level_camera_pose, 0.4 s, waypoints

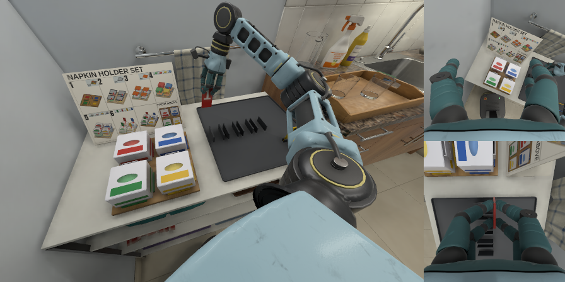R -16 286 515, -29 95 -9, -28 1 96, 0, tips 18 -7 131, 19 8 131, -19 7 131, -19 -8 131. L -283 -106 195, -37 77 52, 77 -6 63, 112, tips 19 66 131, 19 -66 131, -19 -66 131, -19 66 131. Base. Head -41 49. Camera 505, 0 75 66, 100 0 0
R496572379471595491472501596000t500500500i500500500m500500500r500500500 L429474299463577552577494563112t500500500i500500500m500500500r500500500 B500500500 E500500

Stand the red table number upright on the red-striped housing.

R456571371467594490472500596000t500509496i500486493m500486493r500513493
